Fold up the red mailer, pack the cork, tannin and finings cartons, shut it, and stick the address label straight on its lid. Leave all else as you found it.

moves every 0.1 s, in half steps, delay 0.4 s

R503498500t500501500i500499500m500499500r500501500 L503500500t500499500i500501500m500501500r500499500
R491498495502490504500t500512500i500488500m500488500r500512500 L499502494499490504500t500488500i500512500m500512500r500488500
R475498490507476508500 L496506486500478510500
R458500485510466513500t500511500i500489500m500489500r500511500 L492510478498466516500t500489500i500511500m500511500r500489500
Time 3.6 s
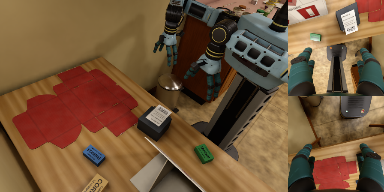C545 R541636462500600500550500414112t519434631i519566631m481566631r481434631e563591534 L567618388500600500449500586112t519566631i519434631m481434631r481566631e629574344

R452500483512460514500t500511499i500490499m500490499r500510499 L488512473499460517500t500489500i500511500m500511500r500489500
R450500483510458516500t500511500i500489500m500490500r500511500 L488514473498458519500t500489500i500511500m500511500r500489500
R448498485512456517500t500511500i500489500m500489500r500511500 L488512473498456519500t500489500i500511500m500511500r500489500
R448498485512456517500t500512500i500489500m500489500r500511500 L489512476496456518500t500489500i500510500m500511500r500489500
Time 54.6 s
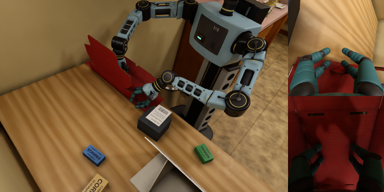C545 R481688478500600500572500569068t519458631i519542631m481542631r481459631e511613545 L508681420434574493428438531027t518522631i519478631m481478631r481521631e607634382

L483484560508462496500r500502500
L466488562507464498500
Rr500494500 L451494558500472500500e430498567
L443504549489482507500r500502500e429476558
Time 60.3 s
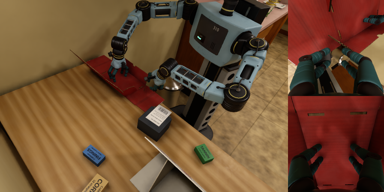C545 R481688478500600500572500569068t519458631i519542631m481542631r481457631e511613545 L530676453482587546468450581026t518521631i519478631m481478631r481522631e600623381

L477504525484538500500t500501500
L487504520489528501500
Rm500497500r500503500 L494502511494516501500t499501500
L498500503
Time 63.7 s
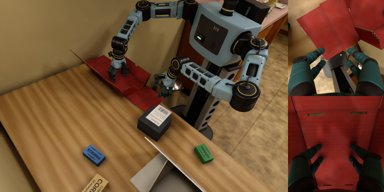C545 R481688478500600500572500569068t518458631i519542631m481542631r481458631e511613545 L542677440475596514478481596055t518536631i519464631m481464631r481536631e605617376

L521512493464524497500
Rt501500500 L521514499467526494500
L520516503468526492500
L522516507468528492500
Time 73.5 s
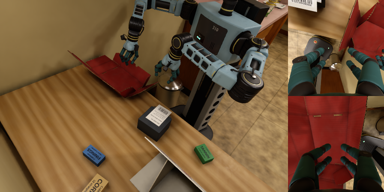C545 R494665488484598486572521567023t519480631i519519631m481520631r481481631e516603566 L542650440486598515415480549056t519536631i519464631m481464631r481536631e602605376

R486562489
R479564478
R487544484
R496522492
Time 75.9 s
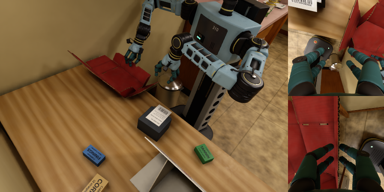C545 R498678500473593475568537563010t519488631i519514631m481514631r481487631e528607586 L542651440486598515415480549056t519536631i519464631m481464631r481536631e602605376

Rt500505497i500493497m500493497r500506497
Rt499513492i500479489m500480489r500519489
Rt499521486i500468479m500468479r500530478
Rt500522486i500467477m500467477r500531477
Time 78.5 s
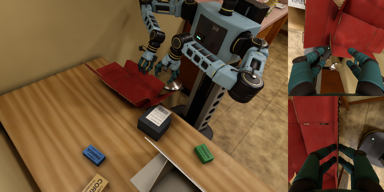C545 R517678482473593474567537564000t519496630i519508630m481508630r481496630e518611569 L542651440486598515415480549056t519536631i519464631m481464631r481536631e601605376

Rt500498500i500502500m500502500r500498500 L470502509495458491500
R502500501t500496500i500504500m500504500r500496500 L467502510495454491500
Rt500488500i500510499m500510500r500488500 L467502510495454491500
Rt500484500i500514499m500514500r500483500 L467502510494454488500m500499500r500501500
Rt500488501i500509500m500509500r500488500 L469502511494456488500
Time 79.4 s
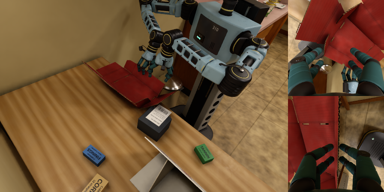C545 R518678482473593474567537565018t519484630i519518630m481518631r481485631e518611569 L534651441491599507402490516067t519542631i519459631m481459631r481541631e592604383

L467514507497454495500
L464518507498454496500
L464520507500454500500
L464522507499454502500
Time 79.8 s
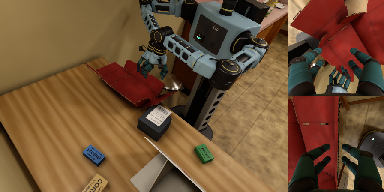C545 R517678482473593474567537565028t519478631i519522631m481522631r481478631e518611569 L528652443497600502401498489067t519542631i519459631m481458631r481542631e585603389

L462526506500454503500
L463530504499454502500
L465538506500456503500
L474554507499468502500
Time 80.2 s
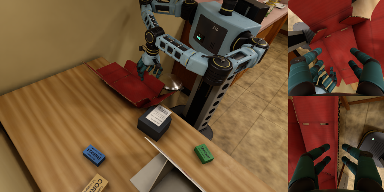C545 R517678482473593474567537565028t519478631i519522631m481522631r481478631e518611569 L521655444501600500408501462067t519542631i519459631m481458631r481542631e580604395

L480574510500482503500
L485592509500492503500
L490602510
L494600508
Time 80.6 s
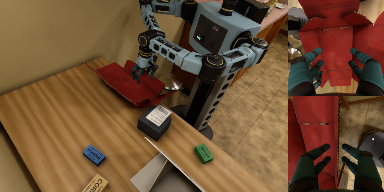C545 R517678482473593474567537565028t519478631i519522631m481522631r481478631e518611569 L514660445501600500422501438067t519542631i519459631m481458631r481542631e576606400

L497592508
L499572504
R504494501 L500552503
R513472510 L502530501
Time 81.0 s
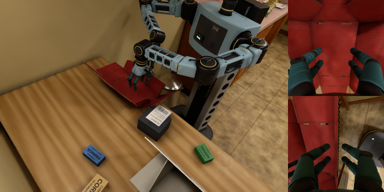C545 R517678482473593474567537565028t519478631i519522631m481522631r481478631e518611569 L511675447500600500428500431067t519542631i519459631m481458631r481542631e575613405

R519446518500502500500 L504520501
R514432524500500500500
R499432524501496498500
R461442523505482497500 Li500498501
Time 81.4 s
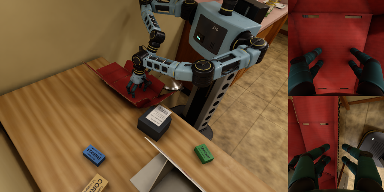C545 R518678482473593474567537565028t519478631i519522631m481522631r481478631e518611569 L510688448500600500428500431067t519542631i519459631m481458631r481542631e574619409

R424454519507468495500
R395462517506460492500 Lt499499501m500499501
R388466516506456492500e509480515
R388470516505456494500e497482500 L503520500i500497502
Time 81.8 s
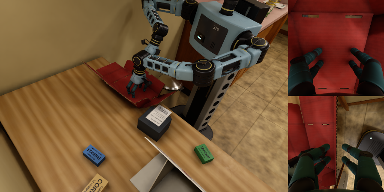C545 R520666487474593474566537565028t519478631i519522631m481522631r481478631e521606576 L510688448499600500428500431067t519543631i519459630m481459631r481542631e574619409

R393474513505456494500 Li500497501
R401484509507456491500 Lm500499501
R411494506510458487500
R419502502513460487500
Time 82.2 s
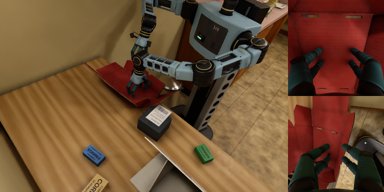C545 R505661489483595473553532579028t519478631i519522631m481522631r481478631e523603580 L510688448500600500428500431067t519542631i519459631m481458631r481542631e574619409

R425506502513460487500
R430510498513460487500 L504520501500502500500i500496501
R436512498510460487500
R442516495500466500500
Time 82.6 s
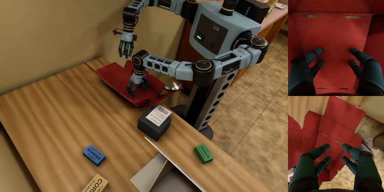C545 R487657491496597474532526591028t519478631i519522631m481522631r481478631e520602575 L510688448500600500428500431067t519542631i519459631m481458631r481542631e574619409

R448518495489472514500
R454520494477478525500 Lm500499500
R458522495474480530500 Lt499500500i500496500
R459524493471480531500
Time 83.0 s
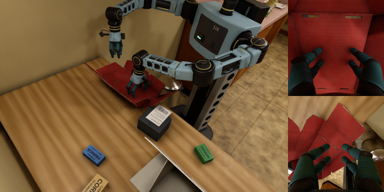C545 R475659492511598482510517598028t519478631i519522631m481522631r481478631e514602563 L510688448500600500428500431067t519542631i519459631m481458631r481542631e574619409

R461528492471480531500
R461528492471480531500 Li500495500
R461528492470482532500
R461526492470482532500
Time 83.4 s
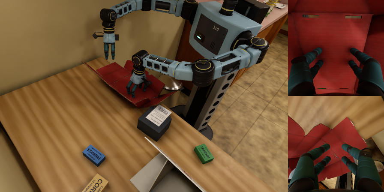C545 R466662490505596473493527596028t519478631i519522631m481522631r481478631e514605562 L510688448500600500428500431067t519542631i519459631m481458631r481542631e574619409

R461526492471480531500
R463528492469480529500
R463526492472482529500
R475518496480488522500 Lt500499500i500495500
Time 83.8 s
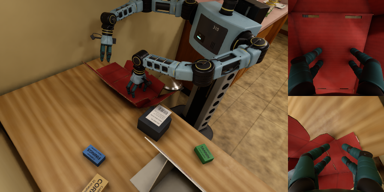C545 R459667489493590457476541588028t519478631i519522631m481522631r481478631e516609567 L510688448500600500428500431067t518542631i519459631m481458631r481542631e574619409

R488510496 Li500494500
L504520501
hold
R501500498
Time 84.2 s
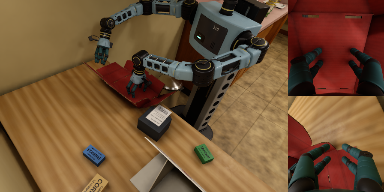C545 R452671487484578440458550576028t519478631i519522631m481522631r481478631e518614568 L510688448500600500428500431067t518542631i519459631m481458631r481542631e574619409

R498502496 Lt500500501
R479518478509504502500
R461538456516508505500 Li500494501r500501501
R446550439519508505500 Lm500499501
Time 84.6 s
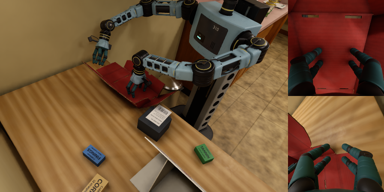C545 R450672487482575436453551573028t519478631i519522631m481522631r481478631e518615569 L509688448500600500428500431067t518542631i519458631m481458631r481542631e574619409

R450552430515506504500
R484536434502502501500
R522518443490498500500e495512473
R541504471477496494500 Lt500501499i500495500
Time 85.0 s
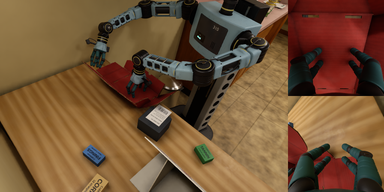C545 R444677481479578442455545577028t519478631i519522631m481522631r481478631e515617559 L510688448500600500428500431068t519542631i519458631m481458631r481542631e574619409

R541498499469494488500
R542500515471496482500 Lr500501500
R542504521485502478500r500494501
R542506521501508473500r500493502 Li500495500
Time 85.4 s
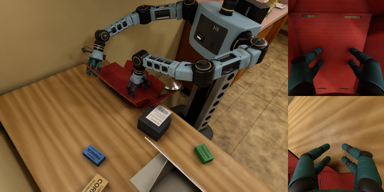C545 R443681472479578441455546576028t519478631i519522631m481522631r481479631e513620549 L509688448500600500428500431068t519541631i519458631m481458631r481542631e574619409

R537500524514516470500r500495501
R537496521519522466500r500496501
R538492517520526468500r500497500 L504520501t500500501
R540486511517532472500
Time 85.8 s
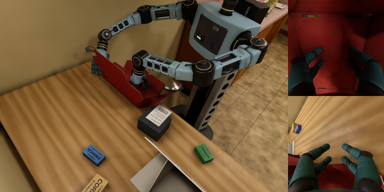C545 R450681474487570430461561569028t519478631i519522631m481522631r481480631e516622557 L509688448500600500428500431068t519542631i519458631m481458631r481542631e574619409

R543484506513534477500 Li500496500r500501501
R551482497508538483500r500499500
R558482487504540488500
R562486470502538491500r500500501 Lt500499500m500499500
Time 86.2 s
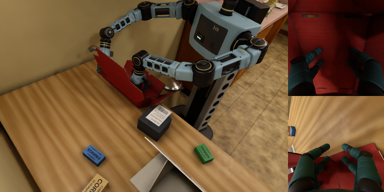C545 R457680478493579439483559579028t519478631i519522631m481522631r481476631e516618561 L509688448500600500428500431068t519542631i519458631m481458631r481542631e574619409

R559492455501534496500r500501500 Lm500499500
R551502441496522505500 Lm500499500
R541512438490512515500 Lm500500501
R526510454490504515500e494502485 Lm500500501
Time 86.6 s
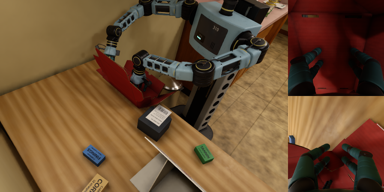C545 R466677478487582445507556582028t519478631i519522631m481522631r481476631e517613566 L510688448500600500428500431069t519542631i519457631m481458631r481542631e574619409

R514506476 Li500497500r500502500
hold
hold
hold
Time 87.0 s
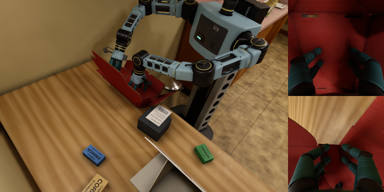C545 R474678468476580445515559579028t519478631i519522631m481522631r481478631e516612566 L509688448499600500428500431069t519542631i519457631m481458631r481542631e574619409

Li500498500
Lm500501500
R498500503501500498500 Li500499501
R485496522506498489500
R471490543509496482500
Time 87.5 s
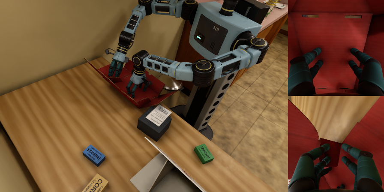C545 R475678466474578444514561578028t519478631i519522631m481522631r481478631e516612565 L510688448500600500428500431069t519542631i519457631m481458631r481542631e574619409

R453488557507486485500
R441492558504474495500 Lt500498501i500499501
R435496553500466503500
R436500546499466504500r500501500
R455500528499476504500 Lm500500501
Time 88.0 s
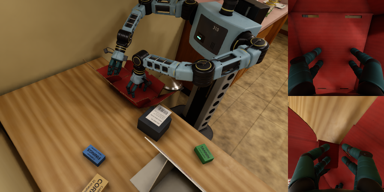C545 R473677470479581446516558580028t519478631i519522631m481522631r481478631e516611566 L510688448500600500428500431069t519543631i519457631m481458631r481542631e574619409

R477500513 Li500500501
hold
hold
hold
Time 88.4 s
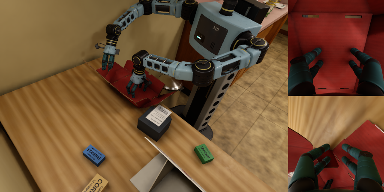C545 R462676480490582444503556582028t519478631i519522631m481522631r481478631e516612566 L510688448500600499428500431069t519543631i519457631m481458631r481542631e574619409

Rr500499500 Lt500497500
Lr500500501
R498502499 Li500501500
hold
hold
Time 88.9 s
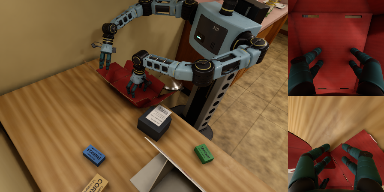C545 R459676481492582443498557582028t519478631i519522631m481522631r481478631e516613565 L510688448500600500428500431069t519543631i519457631m481458631r481543631e574619409

hold
R498510534509488505500
R501516567517476511500 Li500502500r500499500
R511516580520466510500
R526510571516460505500
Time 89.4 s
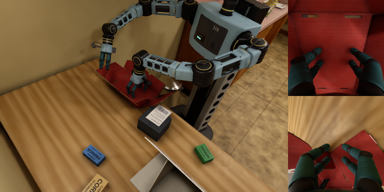C545 R459676481491582443498557582028t519478631i519522631m481522631r481478631e516613565 L510688448500600500428500431069t519542631i519457631m481458631r481543631e574619409

R537506557513456500500
R542502551512454497500 Lr500499500
R544502547512454497500 Li500503500
R547500547512454497500 Lt499497500
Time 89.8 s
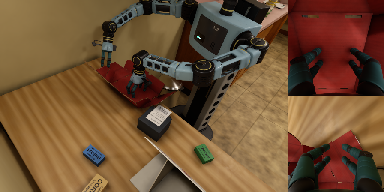C545 R460678492495586450483549586028t519478631i519522631m481522631r481478631e518612569 L509688448500600500428500431069t519542631i519457631m481458631r481543631e574619409

R547500547512456497500
R546500549512456497500 Li500503501
R544502547512454497500
R545502546512454497500 Li500504501
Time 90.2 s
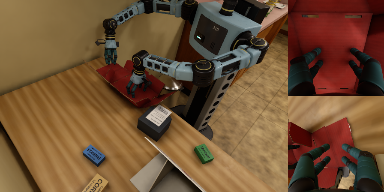C545 R468679501508590456461543581028t519478631i519522631m481522631r481478631e520612573 L509688448500600500428500431069t519542631i519457631m481458631r481542631e574619409

R547502547512454497500
R550502547512456497500
R558512549510464497500 Lt500497500r500498500
R567520540507472498500
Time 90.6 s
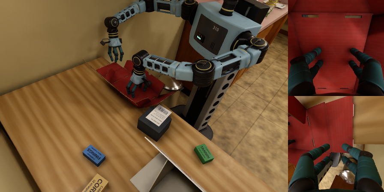C545 R477679511520593468438537569028t519478631i519522631m481522631r481478631e522610577 L509688448500600500428500431069t518542631i519457631m481458631r481543631e574619409

R568518510505484497500
R555506475502492497500 Li500505500
R523492452499494494500e483498479
R491482444495492491500e466500456 Lt500497501
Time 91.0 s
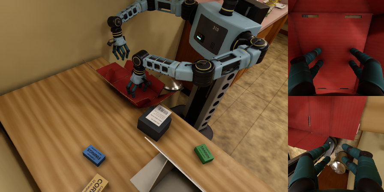C545 R485680519526594478425534557028t519478631i519522631m481522631r481478631e524610581 L509688448500600500428500431069t518542631i519457631m481458631r481543631e574619409

R466478443491488485500 Lr500497501
R460480441489484481500
R468482434489480481500
R479482430490478484500
